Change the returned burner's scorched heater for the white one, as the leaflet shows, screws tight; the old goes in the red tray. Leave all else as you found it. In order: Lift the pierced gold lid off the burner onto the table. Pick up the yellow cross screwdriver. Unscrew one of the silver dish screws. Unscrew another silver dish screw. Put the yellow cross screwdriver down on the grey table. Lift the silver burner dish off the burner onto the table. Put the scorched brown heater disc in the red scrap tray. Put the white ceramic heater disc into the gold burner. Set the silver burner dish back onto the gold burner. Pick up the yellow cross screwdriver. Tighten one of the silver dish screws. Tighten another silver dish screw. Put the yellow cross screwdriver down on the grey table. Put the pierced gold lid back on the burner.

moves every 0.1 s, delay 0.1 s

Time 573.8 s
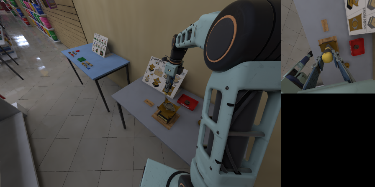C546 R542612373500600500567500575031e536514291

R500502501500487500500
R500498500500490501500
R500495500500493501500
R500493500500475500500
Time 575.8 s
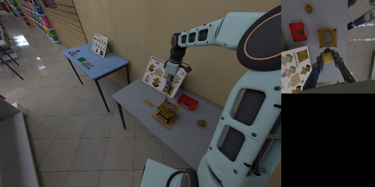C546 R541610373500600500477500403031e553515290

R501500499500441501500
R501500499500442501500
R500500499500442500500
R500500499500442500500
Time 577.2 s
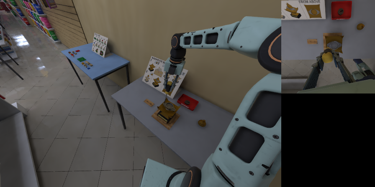C546 R541610372500600500587500451031e563518290

R500507500500504500500
R500506500500523500500
R498503500500544501500
R498503500499554500500
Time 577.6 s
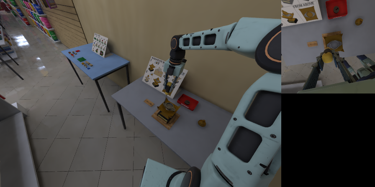C546 R541612373500600501558500419031e560518290

R498503501499557500500
R499503501500558501500
R499503501500558501500
R499503501500557501500
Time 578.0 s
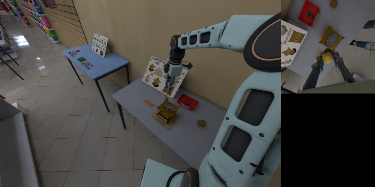C546 R541612373500600500488500401031e554516290

R499503501500557500500
R499503501500557500500
R500503502500558501500
R500503501500558501500
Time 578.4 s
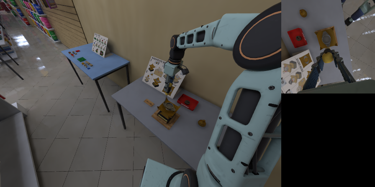C546 R541612373501600500418501443031e549515291

R500503501500557500500
R500503500500557500500
R500503500500554501500
R500503500500535501500
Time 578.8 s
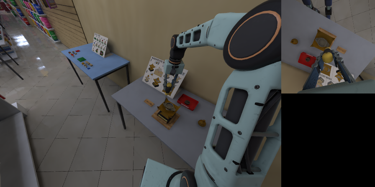C546 R541612374501600500402501521031e545515291

hold
hold
hold
R500503500500495501500
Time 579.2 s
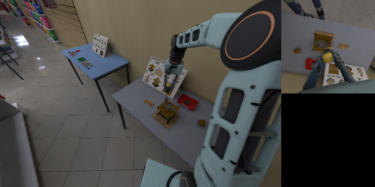C546 R541612374501600500405501531031e544515291

R500502500500490501500
R499498500500491501500
R499493500500495500500
R499484500500494500500
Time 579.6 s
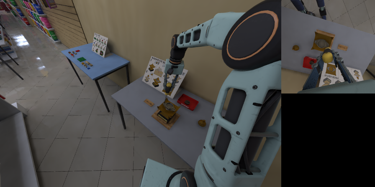C546 R541610373500600500402500520031e545514290

R501479499500488500500
R505485495500474501500e509497493
R509493491500460501500
R512498489500452500500
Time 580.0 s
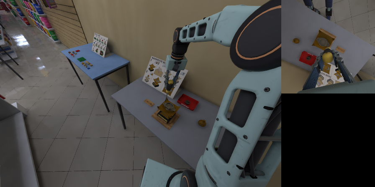C546 R543605371500600500401500484031e548513286

R511499488499449500500
R511500487499448500500
R512500487500447500500
R512499487500447500500
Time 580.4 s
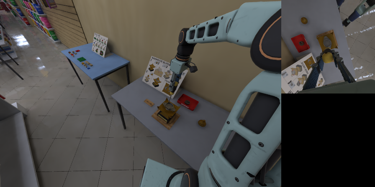C546 R548604366500600500441500419031e551511281

R512499488499448500500
R512500488499447501500
R512500487499448501500
R512500487500448500500
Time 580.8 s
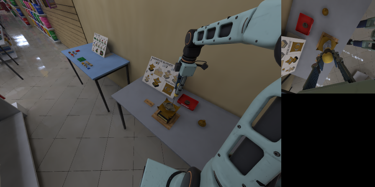C546 R554604361500600499515499401031e554510277

R512501488500450500500
R508507492500459500500
R504512496500470500500
R501509499500484500500
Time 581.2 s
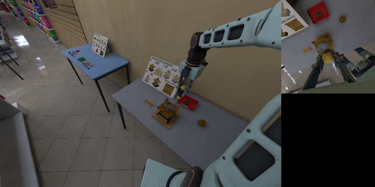C546 R557607357500600500569500428031e557509274

R500503500
hold
R501500500500500500500
hold
hold
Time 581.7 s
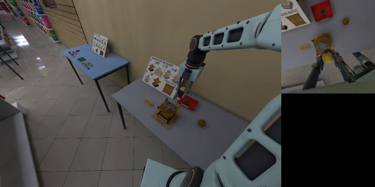C546 R557608357500600500572500431031e557509274

hold
R500503500
R500506500
R500508500
R500507500500504500500
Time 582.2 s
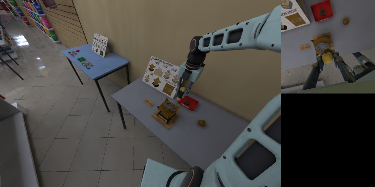C546 R557610357500600500572500431031e558510275

R499505500500525500500
R499502500500547500500
R499502501500558499500
R499502501500560499500
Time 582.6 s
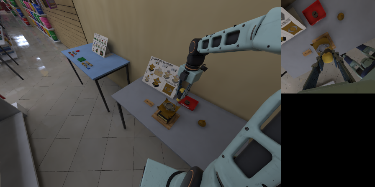C546 R557611357500600500534500406031e555509276

R500502501500561500500
R500502501500562500500
R500502501500561499500
R500502501500560499500
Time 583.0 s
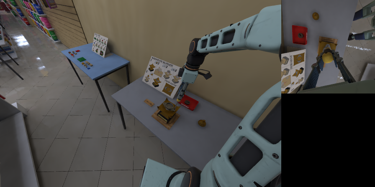C546 R557611358500600500447500415031e551509277

R501502501500560499500
R501502501500562500500
R501502500500561499500
R501502500500561499500
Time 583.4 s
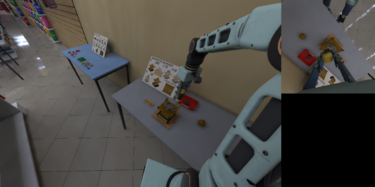C546 R557611358500600500401500489031e549509277

R501502500500561499500
R501502500500560499500
R501502499500561499500
R501503499500561499500
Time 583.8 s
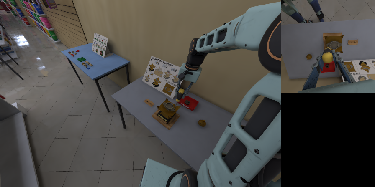C546 R558611358500600500429500570031e546509278

R501503499500561499500
R501502499500561499500e498500500
R500502499500561499500
R501503499500561499500
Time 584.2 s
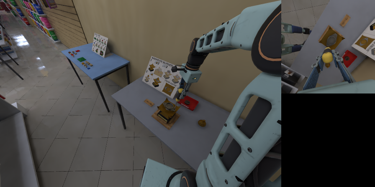C546 R558611358500600500511500599031e545508278

R500503499500560499500
R500502499500557499500
R500502499500536499500
R500502500500514499500
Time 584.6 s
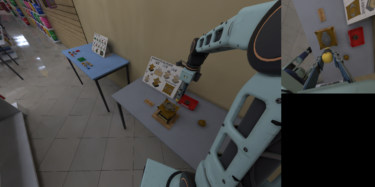C546 R558611357500600500581500559031e542508278

hold
hold
R501498500500497500500
R501494500500490500500
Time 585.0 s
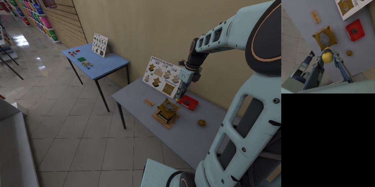C546 R558611357500600500584500555031e542508278

R500493500500471500500
R498496501500452500500
R499499502500443500500
R500500501500441501500
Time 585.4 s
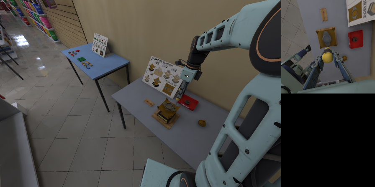C546 R558609358500600500545500589031e543508277

R500500500500441501500
R499500500500441500500
R499500501500440500500
R499500501499440501500
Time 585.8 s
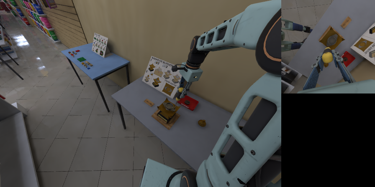C546 R557609358500600500460500592031e545508277

R500500500499441501500
R499500500500441501500
R499499500500441500500
R499500499500440500500
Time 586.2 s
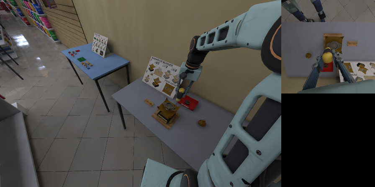C546 R557609358500600500404500526031e548508277

R499500499500441501500
R500500499500441501500
R500500499500440500500
R500500499500441500500
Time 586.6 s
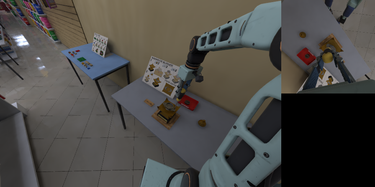C546 R557609358500600500418500442031e550509276

R500500499500441500500
R500500499500441501500
R500500500500440501500
R501500500500440500500e511501499
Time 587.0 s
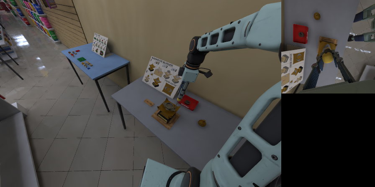C546 R557609357500600500493500400031e553509275

R501500499500441500500
R501500499500445500500
R500500500500465500500
R500500500500487500500
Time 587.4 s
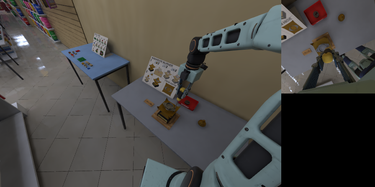C546 R557610357500600500569500428031e557509275

hold
hold
R499500500
R499501500
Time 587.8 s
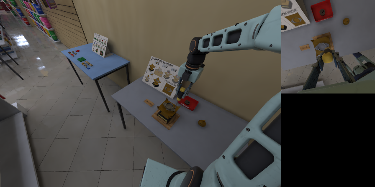C546 R557610357500600500572500431031e557509275

R499504500
R500507500500504500500
R500506501500525500500
R499503501500547500500
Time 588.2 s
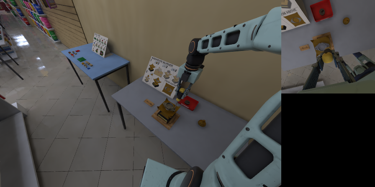C546 R557611357500600500567500426031e556510276

R499503500500558500500
R499503501500560500500
R499503501500561500500
R499503501500561500500
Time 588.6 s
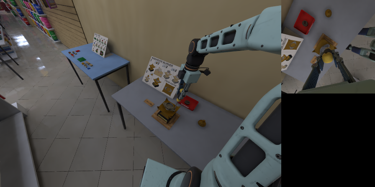C546 R557611358500600500490500401031e553509277

R499503501500561500500
R500503501500561500500
R500503501500560500500
R500503501500561500500
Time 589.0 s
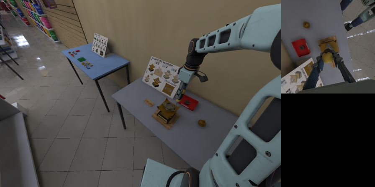C546 R557611358500600500415500447031e550509277

R500503501500560500500
R500503500500561500500
R500503500500561500500
R501503500500560500500
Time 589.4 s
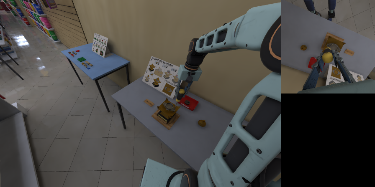C546 R557611358500600500405500533031e547509278

R501503500500561500500
R500503499500561499500
R500503499501561499500
R500503499501561499500
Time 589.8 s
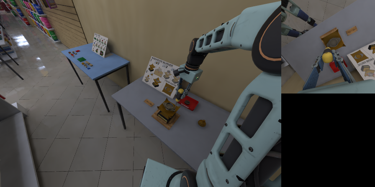C546 R558611358500600500477500597031e544509278

R501503499500561500500
R500503499500561500500
R500503499500561499500
R499503499500556499500
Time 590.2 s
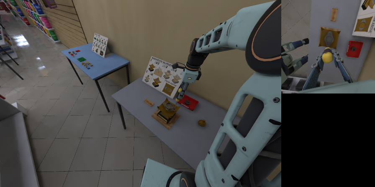C546 R558611358500600500553500585031e541508278

R500503499500535500500
R500503500500513500500
R500503500500503500500
hold
